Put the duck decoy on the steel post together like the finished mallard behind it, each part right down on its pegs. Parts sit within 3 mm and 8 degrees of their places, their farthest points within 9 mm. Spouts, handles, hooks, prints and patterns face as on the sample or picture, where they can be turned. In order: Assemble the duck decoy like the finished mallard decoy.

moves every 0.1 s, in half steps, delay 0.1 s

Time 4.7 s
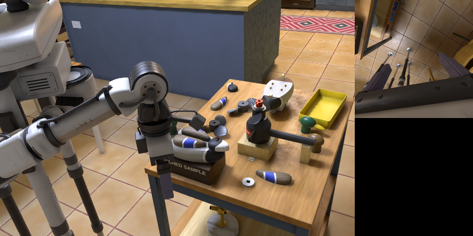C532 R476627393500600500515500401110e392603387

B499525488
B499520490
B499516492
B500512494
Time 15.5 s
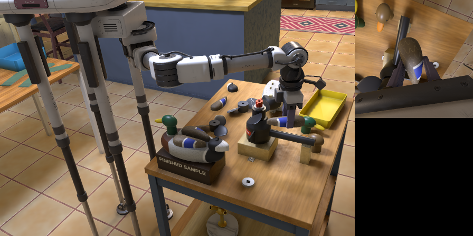C532 R575659486499600500504500400041e486606485

R564492618501456499500e570498534
R557492622500456500500e569496538
R549492625500456500500e564496540
R543492628501456499500e559498540
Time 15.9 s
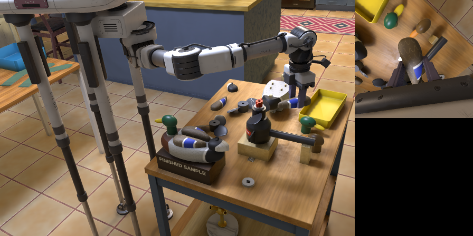C532 R587657511499600500536500407041e500605493

R535492631501458499500e557502541
R528494632500458500500e556498546
R522494633500460500500e553496549
R515492634500462500500e555498553
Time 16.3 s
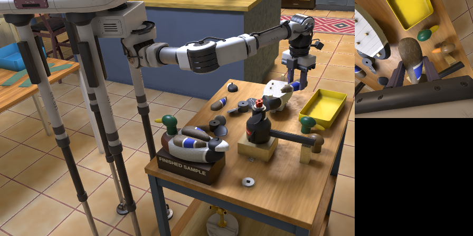C532 R593656539500600500562500422041e512605502

R509494634500466500500e550498554
R506502631501468499500e549500556
R505522616501474499500e543510550
R503544595501478501500e536520543
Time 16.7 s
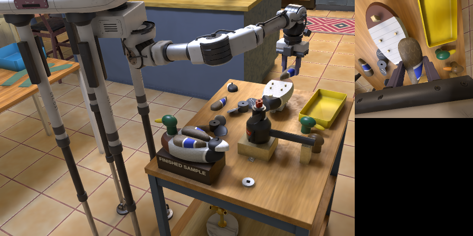C532 R595656563500600500577500436041e520605511

R501558557501486501500
R499562524500490500500
R499548504
R500530500
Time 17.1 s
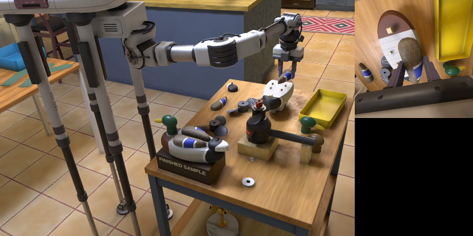C532 R595668573500600500583500445041e525611517

R500512500
R500504500
hold
hold
R493508499500502500500
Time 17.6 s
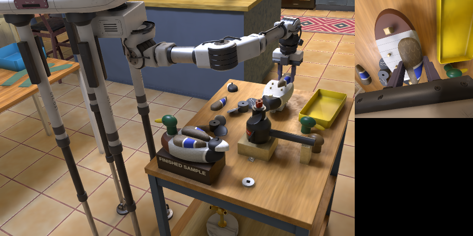C532 R595670573500600500583500444041e525612517

R487518496
R490524496501502501500
R496522499
R500518500
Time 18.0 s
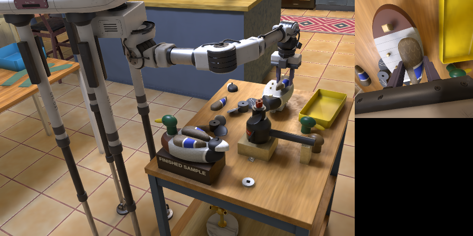C532 R594674572499600500582501443041e525614515

R500514500
R500514500e499500499
R500516500
R500516500
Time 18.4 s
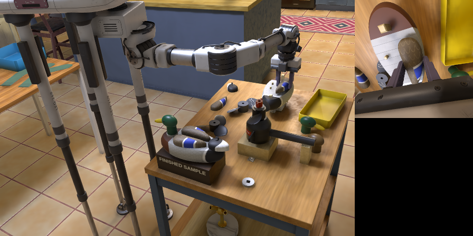C532 R594677572499600501582501443041e525616515

R500518500
R500520500
R500520500
R500526500500500500500
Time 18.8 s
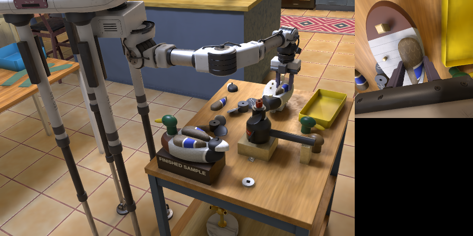C532 R594679572500600500582500443041e525617515

R500532500
hold
hold
R500516500
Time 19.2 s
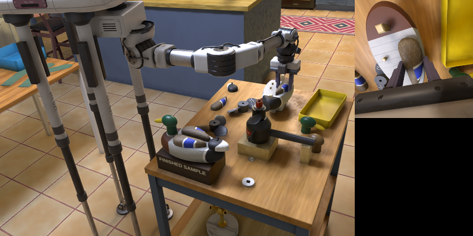C532 R594679572501600501582500443041e524617515

R500504500497500503510
R500500500
hold
hold
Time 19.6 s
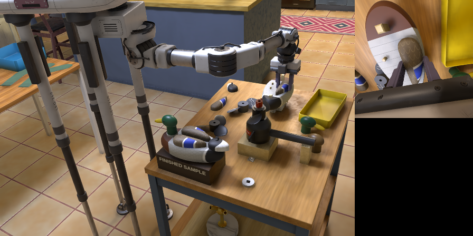C532 R594679572500600500582500443041e525617515

hold
hold
hold
hold
hold
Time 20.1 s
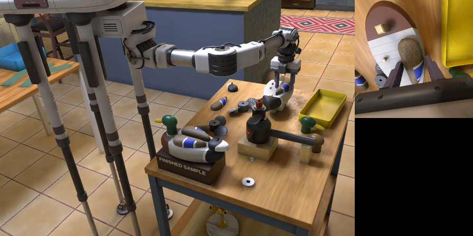C532 R594679572500600500582500443051e525617515

hold
R500488500
R500470500e499478501
R497444503503510500500e497466500
R490426510504522501519e496464499
R467436534506544503500e494468497
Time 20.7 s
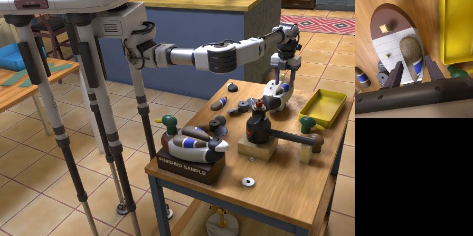C532 R593671573500600501579501439051e524611515

R444460560509562506500e493478496
R435486570510570507500e493492493
R437498568510572507500e496494496
R443508562510574510500e497496497
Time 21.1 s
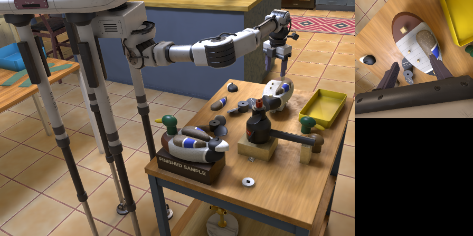C532 R582664585498600507547507412070e523608514

R446510559510576513500e499498499
R447510557509574514500
R449510556509574514500
R450512555507574515500e503496506
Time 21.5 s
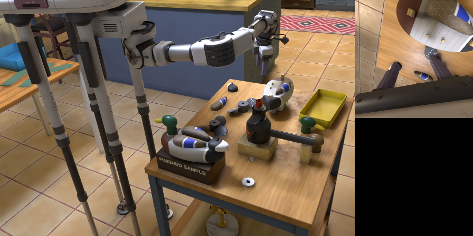C532 R571666597495599515494515401070e523608514

R450512555507572518500e501492504
R449514556507572518500e504496507
R449520556506572520500e506498508
R447530557507572521500e507500510
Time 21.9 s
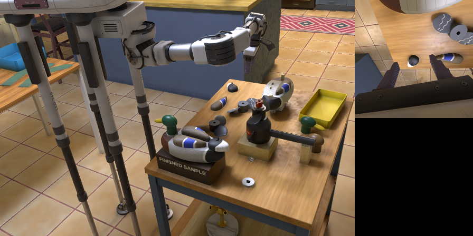C532 R560669609493597523444515419070e524607516

R449542556506570523500e510506513
R454558547506566523500e512516514
R462570539505558521500e511522511
R476570524503542517500
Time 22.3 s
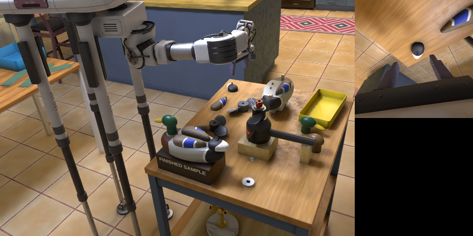C532 R550679619491595530411506456070e526609519

R489562514502528510500
R497546509
R497528506
R500512503500500500500
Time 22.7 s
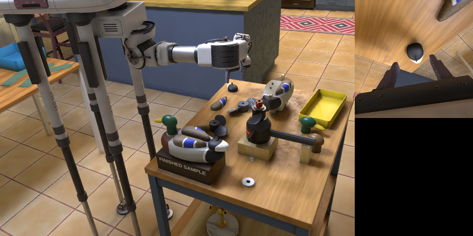C532 R548690623490594533404500472070e528614520

hold
hold
hold
R494514500
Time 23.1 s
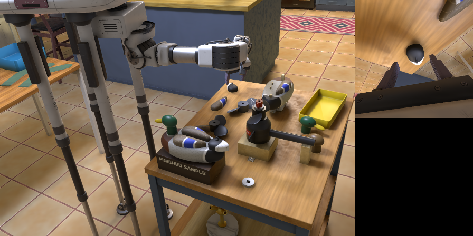C532 R548691623490594533404500472070e528615520

R490528502
R490536504
R494536509e507510510
R496532510e509508514
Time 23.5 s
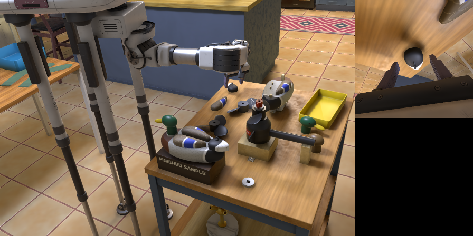C532 R546698624490594533404500472070e529618521

R496528510
R496522507
R499512504
hold
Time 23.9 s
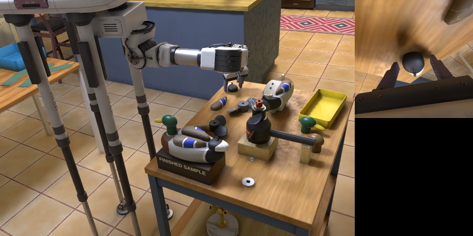C532 R546702625490594533404500472070e530620523

hold
R500500500500500500460
R500500500500500500460
R500500500500500500460
hold
R500500500500500500460
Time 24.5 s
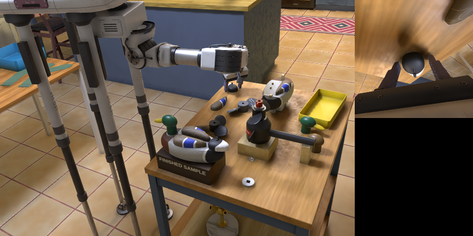C532 R546703625490594533404500472050e530620523

R500500500500500500490
R500500500500500500490
R500500500500500500490
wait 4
R500488500
R501470499499498499500
R504442490497486494500
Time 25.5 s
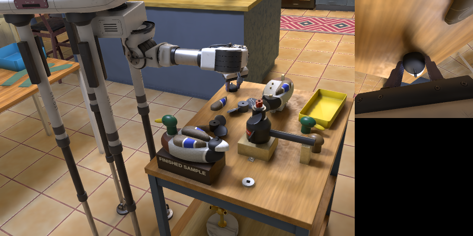C532 R546702625490594533404500472048e530620523

R510422479494470492500
R522420452491450489500e484452482
R531430430490436487500
R536446423487428487500
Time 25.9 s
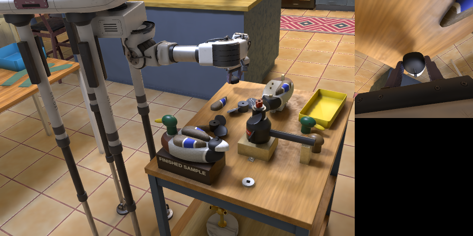C532 R549686618489596526415505447048e526610519

R534458424489426489500
R534466424489426492500e487484485
R533470426489426495500e490482490
R530472429487426496500e491484492
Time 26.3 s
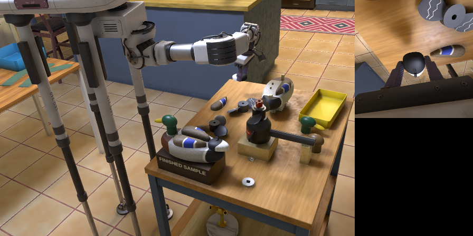C532 R555678604487598514448505415048e524607516

R529472430489424497500e493490493
R531472430490424502500e493490493
R531470430490426504500e494486497
R531470427490426507500e494486497
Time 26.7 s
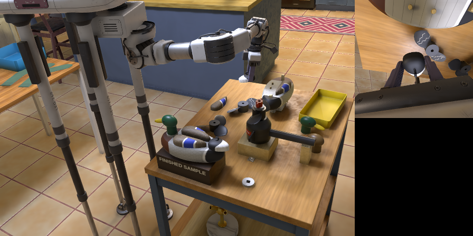C532 R561672589485599499499499400048e522605514

R533470426490426510500e494486497
R534470422490426513500e494486497
R535472417492426514500e496488499
R537484413492432517500
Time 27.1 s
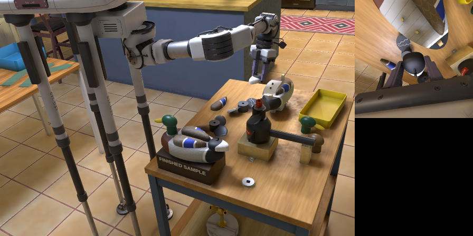C532 R569665572483597482556495417048e521602513

R537500416493440516500
R525528443496456513500
R512548473497472509500
R503548494497486506500
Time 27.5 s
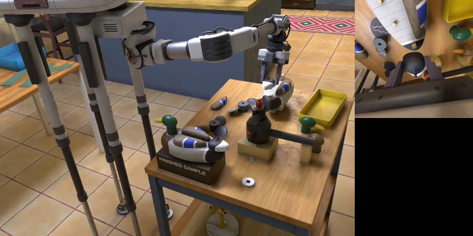C532 R575667557482594473583500444048e521605512

R500532500499494501500e506506506
R499514501e501500501
hold
hold
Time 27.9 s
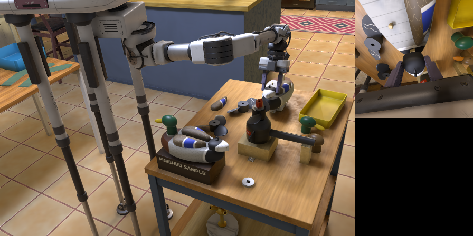C532 R575673557482594471585501448048e521606513

hold
R503508500500498500500
R504514499
R503516500500498500500
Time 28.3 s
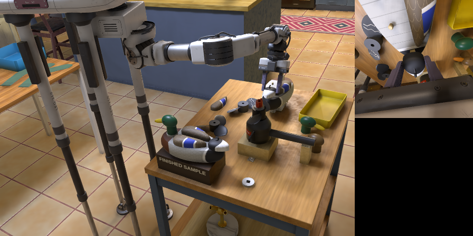C532 R575674557482594471586501448048e522607513

R501514501
R500514500
R500514500
R500516500
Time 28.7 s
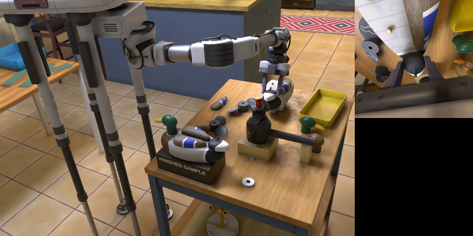C532 R575677557482594471586500449048e522609513

R500520500
R500522500
R500524500
R500526500
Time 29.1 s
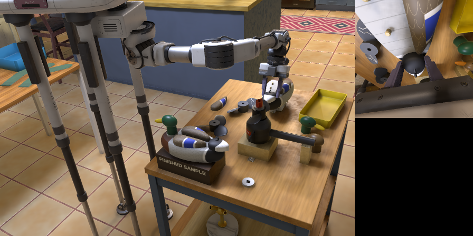C532 R575679557482594470586500449048e522610513

R500530500
R500530500
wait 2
R500516500
R500504500501500501516e497496497
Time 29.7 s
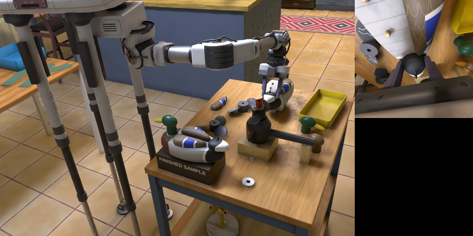C532 R575679557482594470586500449048e522611513

R500502500e497494497
Re499498499
hold
hold
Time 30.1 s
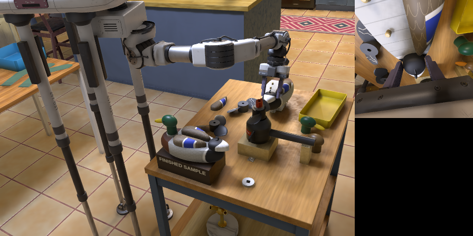C532 R575679557482594471586501449064e522610513

hold
hold
hold
R503488503
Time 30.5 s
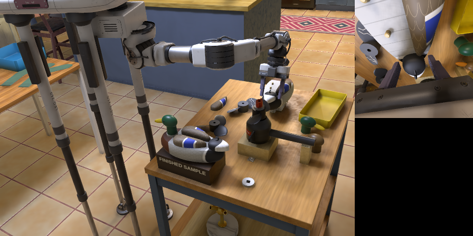C532 R575679557482594471586501449064e522610513

R504472507500498500500
R507444507501496501500e499466507
R510424498504492501500e492436509
R513424460506486503500e476436490
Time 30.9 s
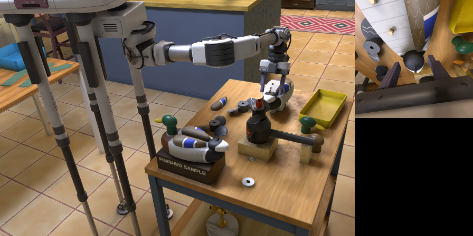C532 R576674558482594471587502450064e522607514

R517440419509478503500e460458467
R519468388511472505500e454490450
R521492378511468505500e454508447
R514506377513464504500e454516447
